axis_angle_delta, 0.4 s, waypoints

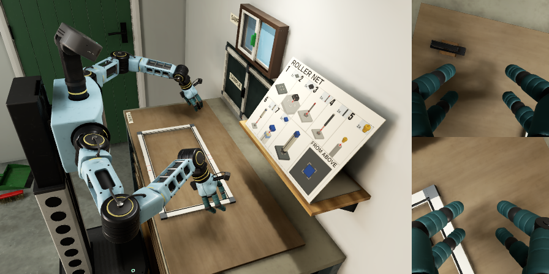R 458 -367 102, 42 -20 -88, -43 -90 0, 37, tips 19 -26 131, 19 27 131, -19 27 131, -19 -27 131. L 605 343 80, 40 9 -91, 22 -97 1, 55, tips 18 36 131, 19 -36 131, -19 -36 131, -19 36 130. Base. Camera 122 -1026 937, 30 74 -60, 94 -34 6

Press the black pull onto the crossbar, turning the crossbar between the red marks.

right position: 0.0 0.0 0.0; rotation: -0.03 0.50 -0.86 0.1; gripper: 3.7; index: 0.0 0.0 0.0; middle: 0.0 0.0 0.0; ring: 0.0 0.0 0.0
left position: 5.4 6.4 0.2; rotation: 0.07 -0.41 -0.91 13.9; thumb: 0.0 0.0 0.0; index: 0.0 0.0 0.0; middle: 0.0 0.0 0.0; ring: 0.0 0.0 0.0
base: 0.0 0.0 0.0
